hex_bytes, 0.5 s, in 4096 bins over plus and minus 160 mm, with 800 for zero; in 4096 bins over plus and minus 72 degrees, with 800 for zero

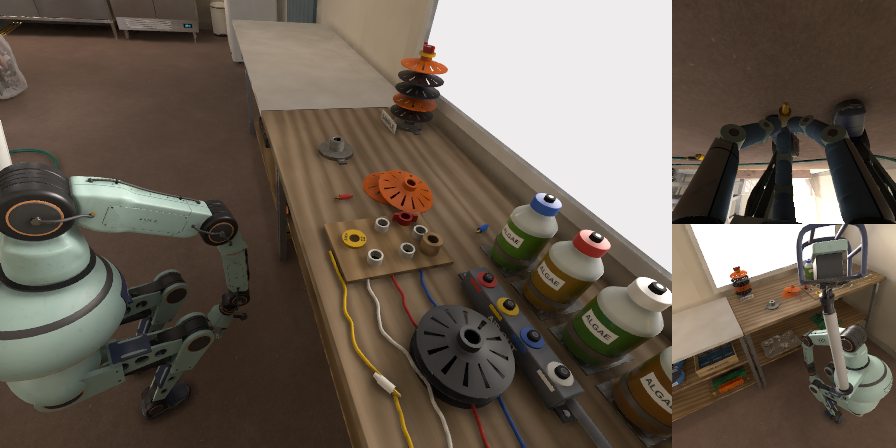R -371 1209 651, -50 85 -16, -14 -27 -95, 9, tips 0 -12 147, 11 7 147, -11 6 147. Base. Camera 1324, 7 67 74, 99 -10 0

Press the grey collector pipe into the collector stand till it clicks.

8AE7A0797800800800EFB800800800800800800800800800800800800
